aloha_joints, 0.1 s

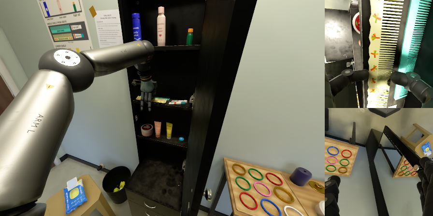R joints 27 121 37 135 -71 68 51, 279 -242 656, 21 31 -93, -44 87 20, 126, tips 0 -75 145, 23 74 147, 0 74 147, -23 74 147. L joints 133 18 -134 52 -72 40 -61, 733 279 603, 35 -3 -93, 93 -6 35, 31, tips 0 27 129, 23 -91 138, 0 -22 131, -23 -83 143. Torso joints 690. Base. Head 17 25. Camera 142 27 847, 86 27 -43, 30 -95 0
[2.314, 0.310, -2.346, 0.900, -1.256, 0.703, -1.066, 0.25, 0.000, 0.027, 0.129, 0.023, -0.091, 0.138, 0.000, -0.022, 0.131, -0.023, -0.083, 0.143, 0.472, 2.115, 0.645, 2.348, -1.241, 1.179, 0.889, 1.00, 0.000, -0.075, 0.145, 0.023, 0.074, 0.147, 0.000, 0.074, 0.147, -0.023, 0.074, 0.147, 0.690, 0.000, 0.000, 0.000, 0.302, 0.437]

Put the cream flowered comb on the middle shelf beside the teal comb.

[2.308, 0.323, -2.334, 0.920, -1.249, 0.683, -1.055, 0.13, 0.000, 0.023, 0.128, 0.023, -0.092, 0.139, 0.000, -0.017, 0.128, -0.023, -0.083, 0.143, 0.471, 2.115, 0.646, 2.348, -1.240, 1.179, 0.889, 1.00, 0.000, -0.075, 0.145, 0.023, 0.074, 0.147, 0.000, 0.074, 0.147, -0.023, 0.074, 0.147, 0.690, 0.000, 0.000, 0.000, 0.302, 0.437]
